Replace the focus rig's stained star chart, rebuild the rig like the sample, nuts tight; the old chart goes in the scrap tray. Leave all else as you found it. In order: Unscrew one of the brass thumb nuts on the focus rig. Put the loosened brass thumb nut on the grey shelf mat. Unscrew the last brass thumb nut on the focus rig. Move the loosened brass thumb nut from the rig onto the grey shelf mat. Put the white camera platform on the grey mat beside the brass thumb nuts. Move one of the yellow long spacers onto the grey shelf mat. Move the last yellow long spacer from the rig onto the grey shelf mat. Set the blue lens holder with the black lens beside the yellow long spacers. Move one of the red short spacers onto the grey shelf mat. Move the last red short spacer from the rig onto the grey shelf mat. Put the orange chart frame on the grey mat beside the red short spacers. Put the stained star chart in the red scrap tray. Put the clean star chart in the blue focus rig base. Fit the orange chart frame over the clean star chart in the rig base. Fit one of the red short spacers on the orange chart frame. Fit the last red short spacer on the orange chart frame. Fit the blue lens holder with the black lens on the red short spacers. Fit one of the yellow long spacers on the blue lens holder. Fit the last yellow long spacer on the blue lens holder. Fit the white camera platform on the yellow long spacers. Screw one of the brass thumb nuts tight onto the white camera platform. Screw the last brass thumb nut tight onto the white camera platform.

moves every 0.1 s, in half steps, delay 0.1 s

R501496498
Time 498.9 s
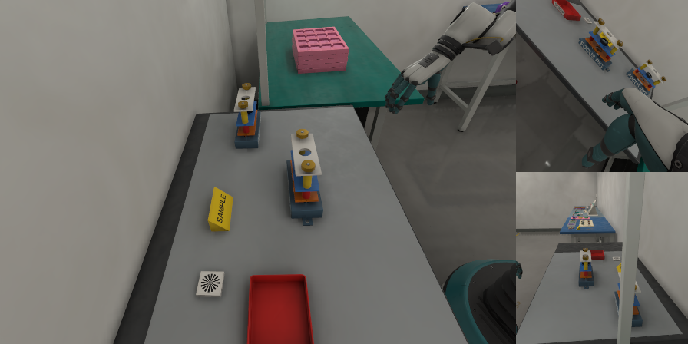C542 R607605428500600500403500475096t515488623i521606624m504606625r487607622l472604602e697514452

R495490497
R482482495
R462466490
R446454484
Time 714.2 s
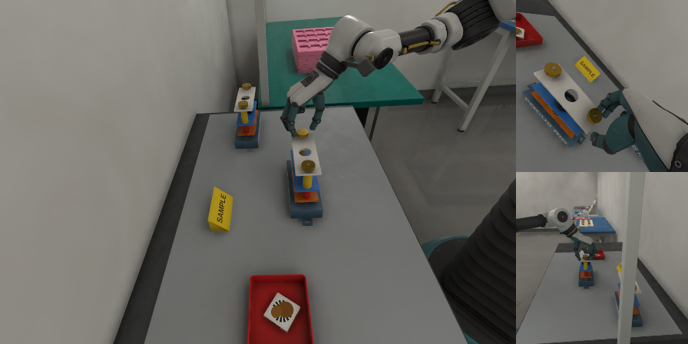C542 R523600404500600500403500476034t516523624i524572625m507571625r490540566l478539560e625552430

R470492431i500499500m500499500
R509494402
R544496410m500501500
R561496449t512507501
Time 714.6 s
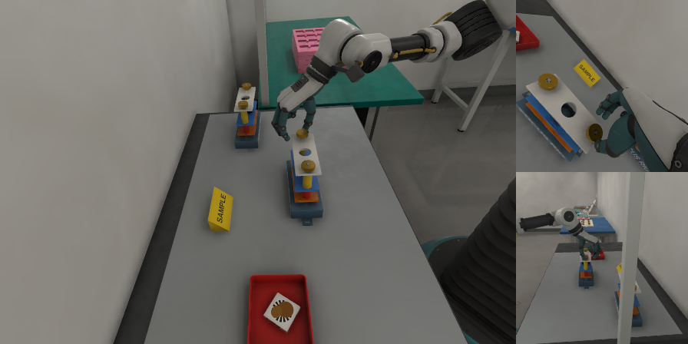C542 R522599391500600500403500476040t509515624i524571625m506570625r490540566l478539560e623557418

R557496515t509510500
R528498573t502503500
R489498597t499500500
R456500584m499494499
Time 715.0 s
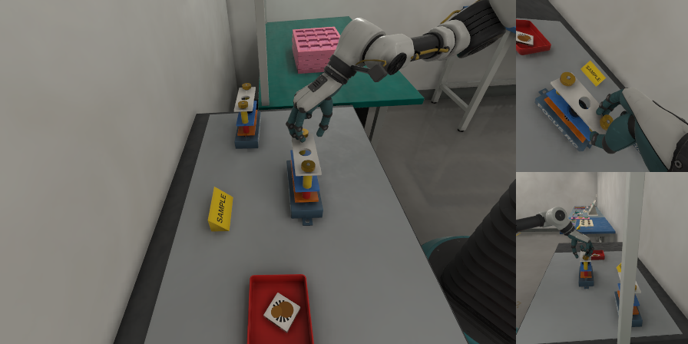C542 R527599397499600500403499475038t516524624i525576626m507578627r490540566l478539560e627554430

R442500539m499491498
R455494470i499496500m500498500
R484494414i500499500
R523496402m500501500
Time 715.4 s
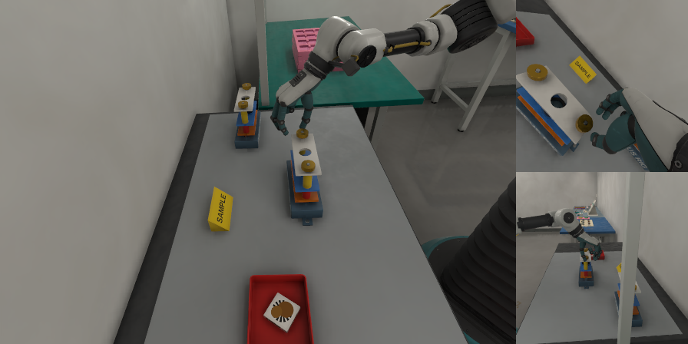C542 R519599398500600501403500476034t509521624i524571626m506570625r490540566l478539560e621554421

R555496421t506502500
R563494469t517509501
R549498540t507506500
R513498585t501502500
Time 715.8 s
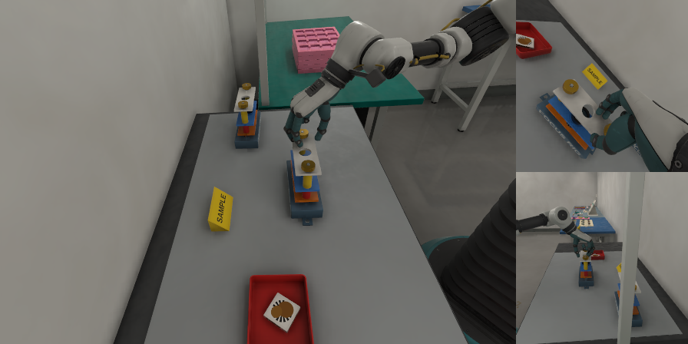C542 R528599391499600501403499476033t517523624i524571625m506571625r490540566l478539560e628558425

R473498596t498500500
R450500570m498490498
R445498513i498493499m499495499
R463494444m500499500
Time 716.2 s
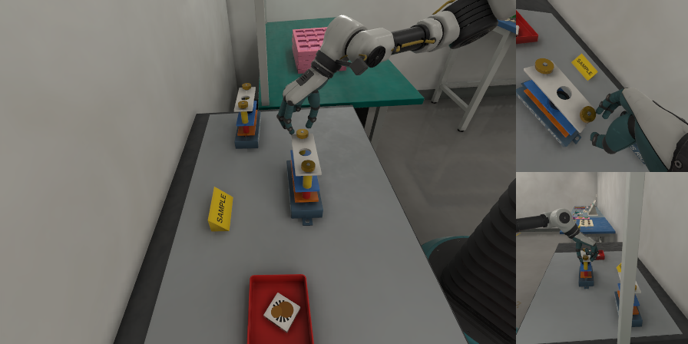C542 R521599404500600500403500476033t515523624i524571625m506570625r490540566l478539560e623552427

R499494402
R536496407
R562494437t511505500i500501500
R556494499t512511500
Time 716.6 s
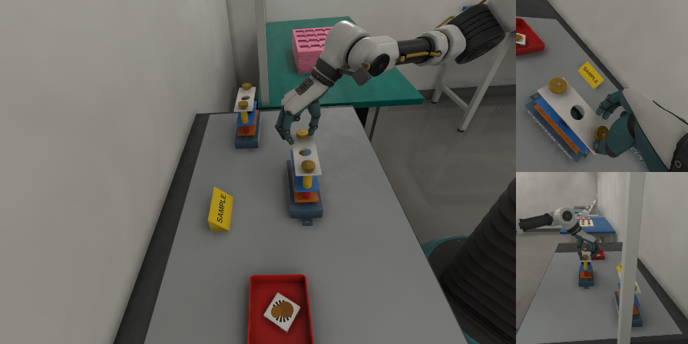C542 R525599389499600500403500476035t513520625i524570625m506570625r490540566l478539560e625558419

R534498565t503503500
R496498594t500501500
R462498593t498499500
R459500551i499498500m498489498
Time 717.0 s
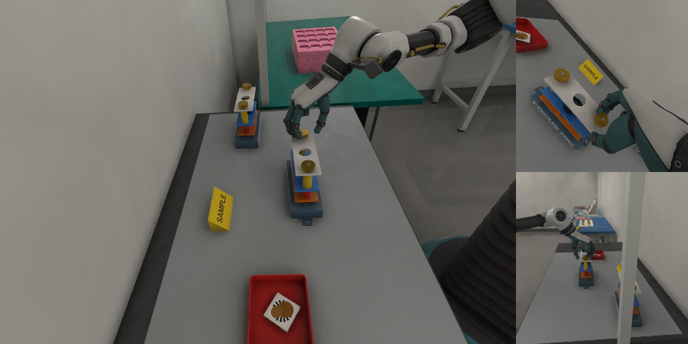C542 R525599401499600500403500475036t516523624i525576626m507573626r490540566l478539560e626553431

R488496477i498494499m499497499
R511494441i500498500
R516494453m500501500
hold
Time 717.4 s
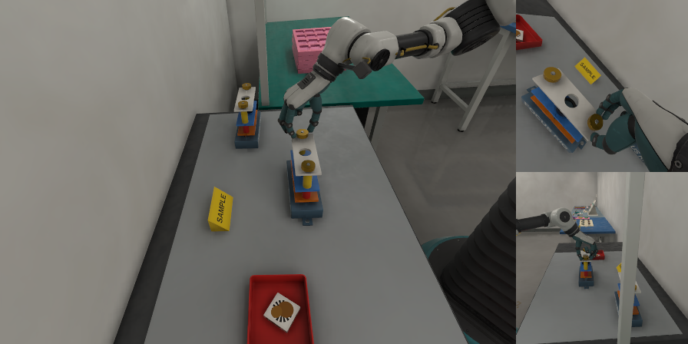C542 R524599396500600500403500476033t515523624i524570625m506570625r490540566l478539560e625555425

R502498498
hold
Rt500506500i500495500m500495500
R502496498500502500500t500510500m500490500
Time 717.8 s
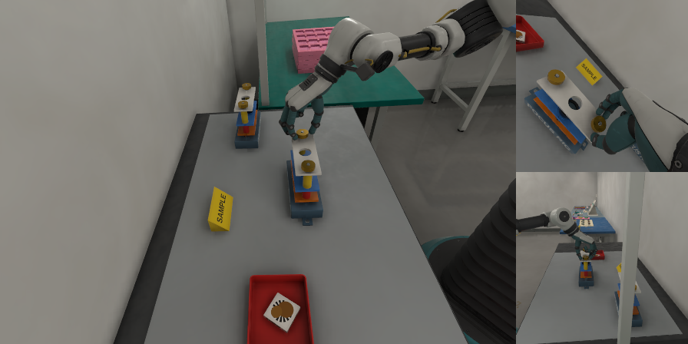C542 R524599396500600500403500476031t515523624i524570625m506570625r490540566l478539560e625555425

R502496498500506500500t500505500i500495500m500495500
R502496498500512500500t500499500
R502498498500522500500t501512496i499494498m500496497r500500499l501500499
R502498498500538500500t503525491i498488496m499489495r500500497l501500497
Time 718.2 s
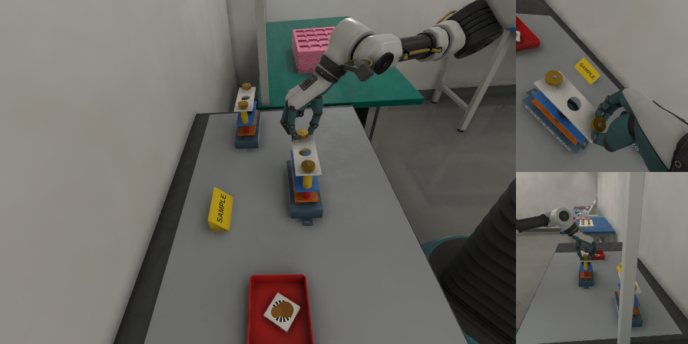C542 R524599396500600500401500484024t514527624i524566625m506565625r490540566l478539560e625556424

R502496498500554500500t505534486i497484494m499485493
R502496498502562500500r500500497
R500496500502564500500m500485494r500500497l501500498
R500494500502564500500t510531487i498485495l501500498
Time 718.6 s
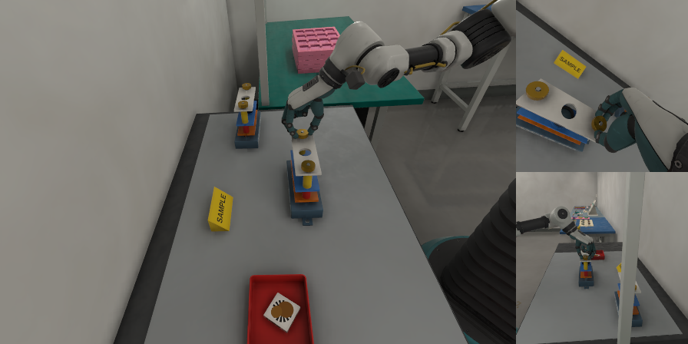C542 R524600396500600500402500521019t510530623i524564625m506565624r490540562l479539557e625560414

R502494500500566500500r500500497l501500498
R502496500500566500500t512532487r500500497l500500498
R502496500500564500500
R502494500502548500500t515532487r500501498l500500498
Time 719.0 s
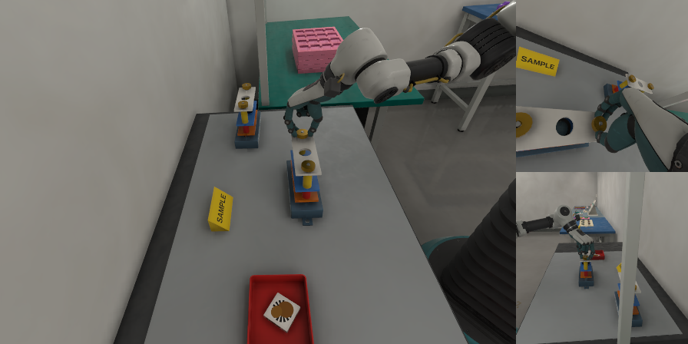C542 R524600396500600500420500559019t507530623i525562624m507565625r490539559l479540554e622560403

R502494500502534500500
R504494500500524500500t518532487m498483493r500501498l500501498
R504496500500494500500
hold
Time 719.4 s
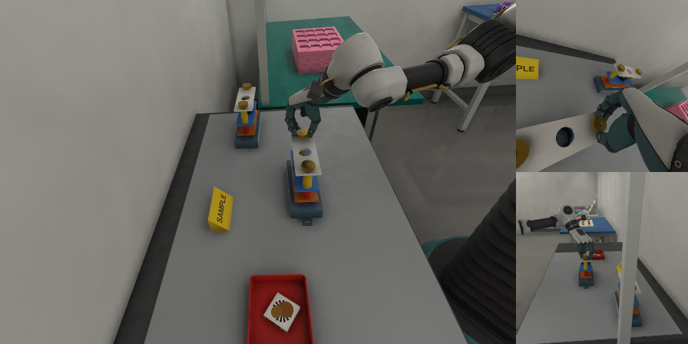C542 R524600396500600500429500570019t507530623i525562624m506565625r490540557l479540552e621559399

Rt519532486r499502499l500501499
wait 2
R500494498t511521493i497491497m500491496
Rt502503500i499498500m500499500r500499500
Rt499498500i500501500m500502500
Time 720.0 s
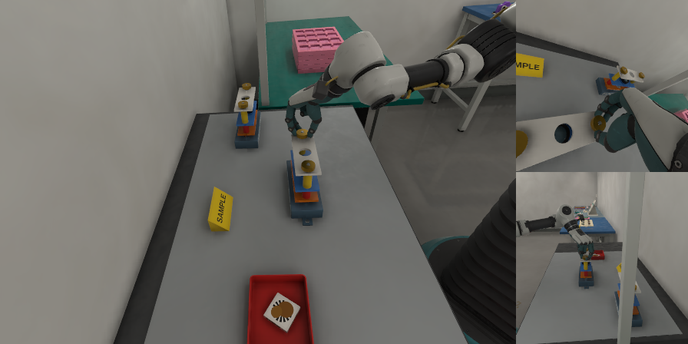C542 R524599396500600501425500566019t510530623i525564625m505564625r490542556l478541551e621560400

Rt500496500i500503500m500504500
Rt502492500i500508500m500508500r500499502l500499501
Rt505492500i499509500m501508500r500500504l501498503
Rt505495500i499505500m501504500r500499504l501498505
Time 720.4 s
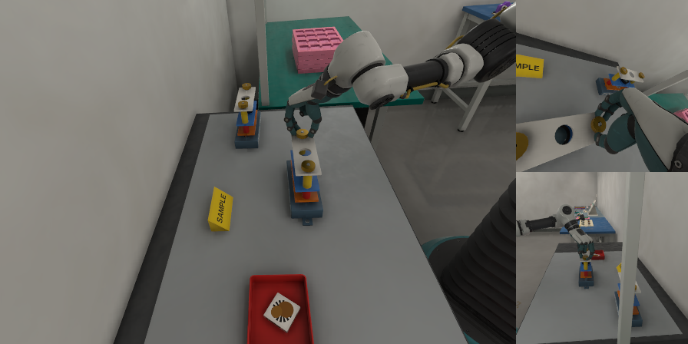C542 R524599396500600500425500566031t510523624i525569625m505570625r490541557l478541552e621559400

R504494500t504499500r500500506
R504478500
R506464501r500500504l500500502
R511460509500498500500l500500502
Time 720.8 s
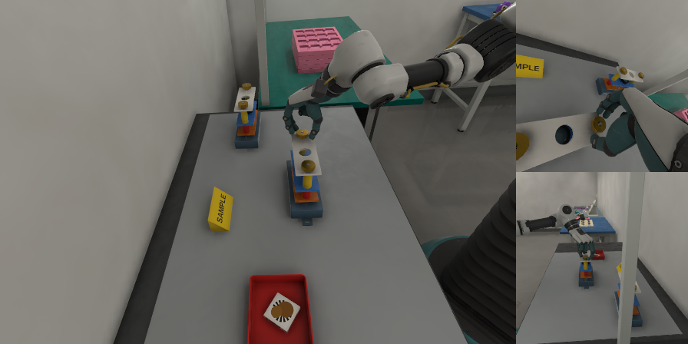C542 R524597396500600500425500567037t515520624i524572625m506572625r490540563l479539556e621559400

R520468520r500500502
R538474546500496500500l501500502
R556474565498494500500r500500501
R569474580498490500500
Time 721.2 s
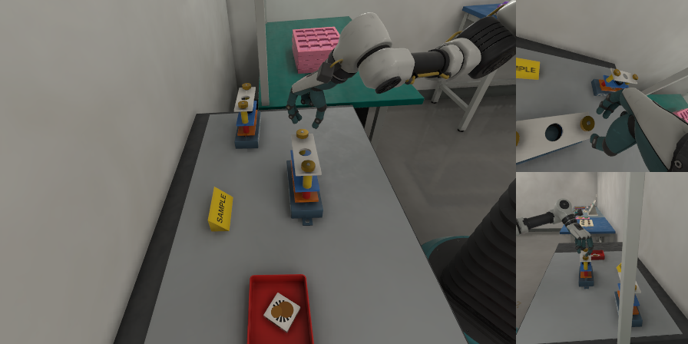C542 R529592402500600500424500565037t515521624i524572625m506572625r490540565l479539559e625560413

R571472579498490500500l500500501
R558476565500492500500
R542480544500494500500
R522490520
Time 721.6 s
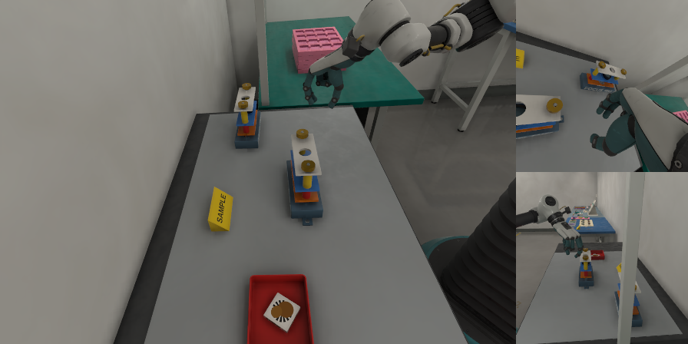C542 R541588416499600500420500561037t515521624i524572625m506572625r490540566l479539560e632551441

hold
hold
hold
hold
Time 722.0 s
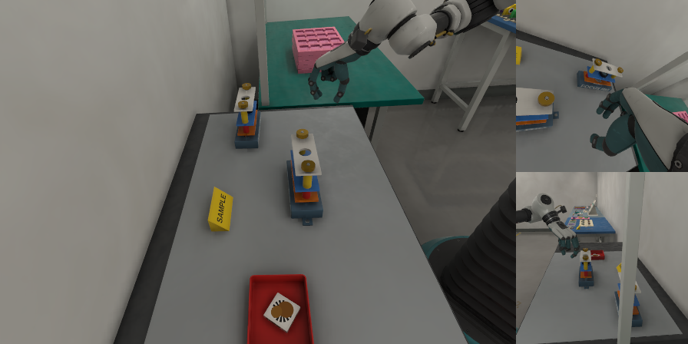C542 R542587417500600500420500560037t515521624i524572625m506572625r490540566l479539560e633549443

hold
hold
hold
hold
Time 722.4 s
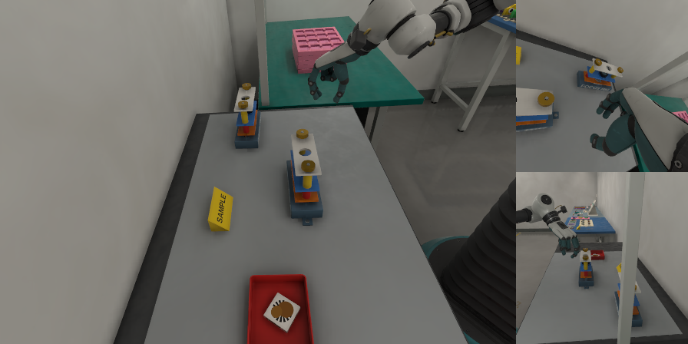C542 R542587418500600500420500560037t515521624i524572625m506572625r490540566l479539560e633549443

hold
hold
hold
hold
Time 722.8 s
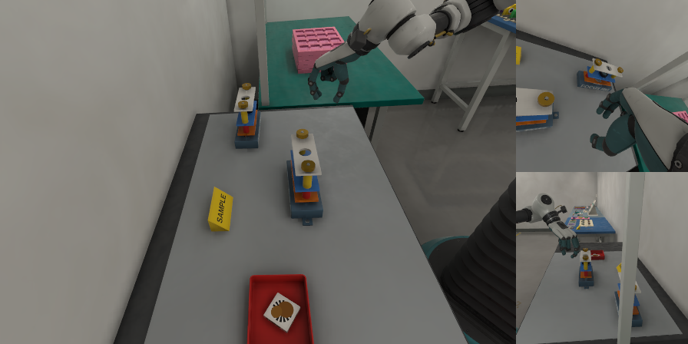C542 R542587418500600500420500560037t515521624i524572625m506572625r490540566l479539560e633549443

done
